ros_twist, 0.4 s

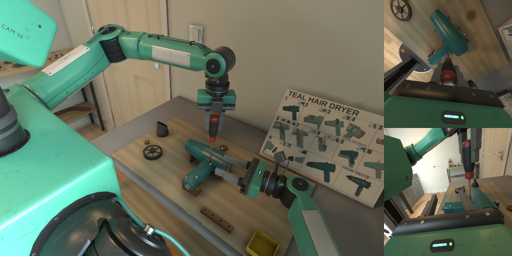R 471 -175 176, -17 99 0, 99 17 -1, 56. L 533 -89 248, -1 0 -100, 64 -77 -1, 29. Base. Camera 39 -394 651, 64 51 -58, 63 -77 2

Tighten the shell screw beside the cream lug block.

right_twist: {linear: {x: 0.000, y: 0.000, z: 0.000}, angular: {x: 0.00, y: 0.00, z: 0.00}}
right_gripper: {position: 0.056}
left_twist: {linear: {x: -0.006, y: 0.001, z: 0.002}, angular: {x: 0.00, y: 0.00, z: 2.16}}
left_gripper: {position: 0.000}
cmd_vel: {linear: {x: 0.000, y: 0.000}, angular: {z: 0.000}}
